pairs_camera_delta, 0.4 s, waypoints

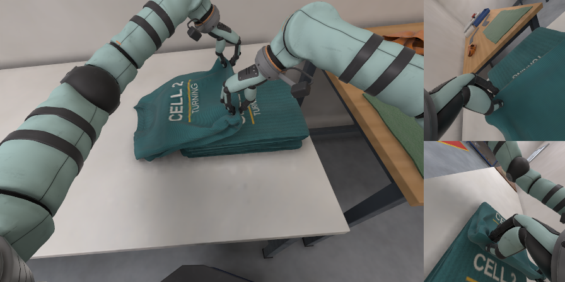R 56 -72 470, 0 57 82, -99 -10 7, 3, tips 11 29 104, 18 44 105, 5 46 105. L 43 -220 576, 0 59 81, -98 18 -13, 2, tips 15 -34 103, 21 -48 105, 3 -49 105. Base. Head 18 42. Camera 1268, -7 -58 -81

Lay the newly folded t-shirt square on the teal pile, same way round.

R: position x=+0 y=+0 z=+0 grip=-3 thumb thumb_x=+5 thumb_y=+28 thumb_z=-13 index index_x=-1 index_y=-18 index_z=-9 middle middle_x=-1 middle_y=-10 middle_z=-5 | L: position x=+0 y=+0 z=+0 grip=-1 thumb thumb_x=+2 thumb_y=-25 thumb_z=-13 index index_x=-4 index_y=+17 index_z=-8 middle middle_x=+1 middle_y=+9 middle_z=-5 | base forward=+17 left=-45 turn_left=+0.0
